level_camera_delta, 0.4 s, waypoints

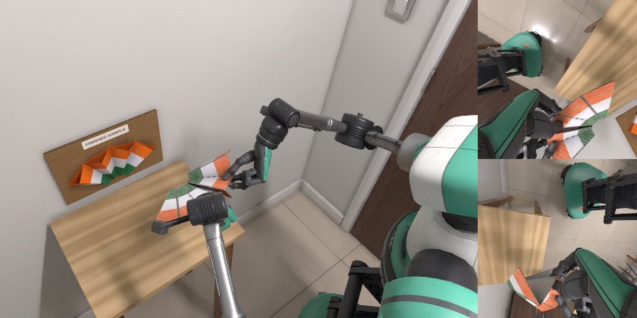R 18 728 607, -87 38 -30, 46 85 -25, 0, tips 14 41 124, 23 50 125, 6 51 125, -10 43 56, -22 42 50. L -33 731 532, -16 38 91, -34 -89 31, 0, tips 13 -43 124, 24 -52 125, 6 -53 126, -10 -43 56, -22 -42 51. Base. Camera 1002, 5 73 68, 100 -6 0

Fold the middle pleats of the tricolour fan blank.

R502500510496493501500t504532483i495481490m499486492r500500500l500500500 L497505495504504502501t505467482i497512495m499521487r500500500l500500500 B500500500
